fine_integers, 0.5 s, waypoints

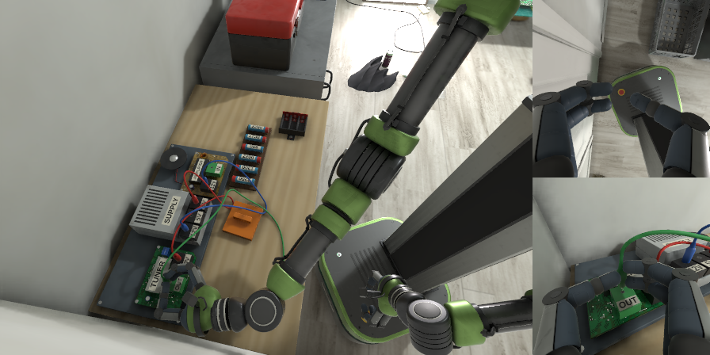R 737 -67 932, 62 -77 -15, -78 -63 6, 3, tips 0 -9 126, 12 10 131, -12 11 131. L 281 99 742, 23 -11 -97, -43 -90 0, 21, tips 0 19 130, 12 -19 130, -12 -19 130. Base. Camera 550 135 1585, -13 -50 -86, -95 30 -3
73672,-6668,93225,18348,-8182,15391,261,0,-905,12615,1151,992,13053,-1151,1139,13101,28101,9888,74165,29872,-6713,3936,2084,0,1939,12970,1151,-1856,13023,-1151,-1856,13023,0,0,0

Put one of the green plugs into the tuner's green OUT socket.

73900,-6935,92313,18313,-8149,15403,0,0,299,11813,1151,-211,12253,-1151,-159,12300,28102,9876,74167,29871,-6713,3945,2163,0,2011,12956,1151,-1892,13050,-1152,-1892,13050,5,5,1
